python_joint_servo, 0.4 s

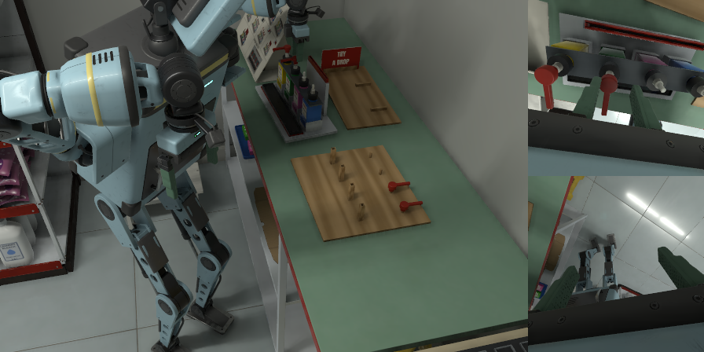R joints 1 137 46 113 -42 88 -131, 356 -244 428, 0 0 -100, 0 -100 0, 110. L joints 113 141 -85 122 91 -97 29, 82 615 209, 2 2 -100, 74 -67 0, 41. Torso joints 467. Base. Camera 888 -787 1091, -42 62 -67, 83 56 0
right.servo_j([0.017, 2.388, 0.810, 1.979, -0.737, 1.535, -2.283])
right.gripper.move(0.110)
left.servo_j([1.969, 2.462, -1.479, 2.131, 1.583, -1.696, 0.501])
left.gripper.move(0.041)
torso.move(0.467)
base.move(0.000, 0.000, 0.000)

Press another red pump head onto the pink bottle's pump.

left.servo_j([1.961, 2.234, -1.466, 2.198, 1.623, -1.711, 0.277])
